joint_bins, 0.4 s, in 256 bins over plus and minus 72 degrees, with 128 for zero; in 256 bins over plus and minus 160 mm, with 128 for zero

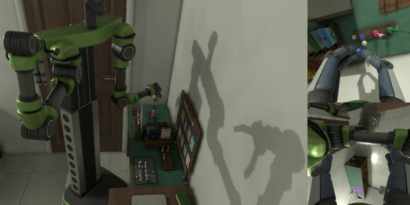R joints 58 78 109 4 108 -3, 188 -404 1668, -23 36 -90, 56 -71 -43, 126, tips 0 -75 146, 12 74 147, -12 74 147. L joints 73 -9 102 -26 -64 -136, 146 591 921, -1 -2 -100, -37 93 -1, 6, tips 0 12 145, 12 -12 147, -12 -10 147. Torso joints 797. Base. Camera 1021 -940 2165, -42 71 -56, 83 55 9

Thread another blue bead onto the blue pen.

128 128 128 128 128 128 255 128 128 128 128 128 128 128 128 128 128 129 127 128 128 127 7 128 128 128 128 128 128 128 128 128 128 128 128 128
